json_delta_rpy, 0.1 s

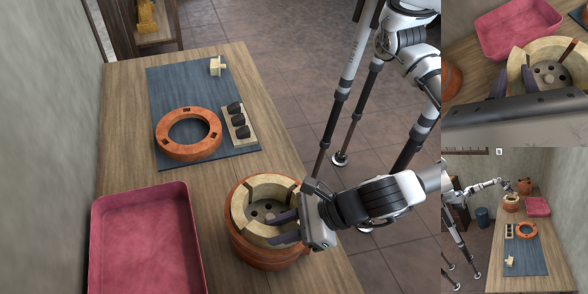R 889 94 201, 53 -56 -63, -73 -68 -1, 30. Base. Camera 1158 250 834, -43 -49 -76, -71 70 -5

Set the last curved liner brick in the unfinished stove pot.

{"arm": {"position": {"x": -0.6, "y": -0.1, "z": -8.1}, "grip": 0.00}}
